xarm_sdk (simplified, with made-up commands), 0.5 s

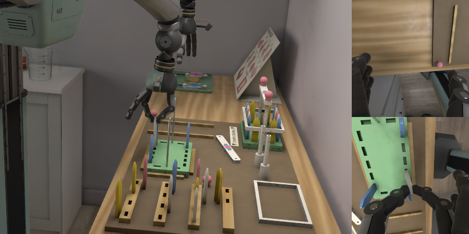R 436 -37 135, -10 -2 -99, -98 -16 10, 0, tips 0 -9 145, 23 78 145, 0 9 147, -23 80 144. L 407 426 228, 0 0 -100, 0 -100 0, 126, tips 0 76 145, 23 -74 147, 0 -74 147, -23 -74 147. Base. Camera 817 -1439 631, -21 92 -32, 97 24 7
right.set_servo_cartesian([436.4, -36.7, 134.5, 174.1, -0.3, -80.5])
right.set_gripper_position(2)
right.move_thumb(0.0, -9.3, 144.7)
right.move_index(23.0, 78.2, 145.3)
right.move_middle(0.0, 8.7, 146.8)
right.move_ring(-23.0, 80.1, 144.5)
left.set_servo_cartesian([406.9, 425.8, 227.9, -179.8, -0.2, 0.0])
left.set_gripper_position(850)
left.move_thumb(0.0, 75.7, 144.9)
left.move_index(23.0, -74.1, 146.5)
left.move_middle(0.0, -74.1, 146.5)
left.move_ring(-23.0, -74.1, 146.5)
base.move(0.0, 0.0, 0.0)

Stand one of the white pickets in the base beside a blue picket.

right.set_servo_cartesian([435.7, -37.0, 131.6, 174.1, -0.3, -80.0])
right.set_gripper_position(0)
right.move_thumb(0.0, 5.7, 137.3)
right.move_index(23.0, 78.6, 145.1)
right.move_middle(0.0, -14.9, 134.1)
right.move_ring(-23.0, 80.2, 144.4)
left.set_servo_cartesian([406.8, 425.6, 228.0, -179.7, -0.2, 0.0])
base.move(-0.1, 0.1, 0.0)
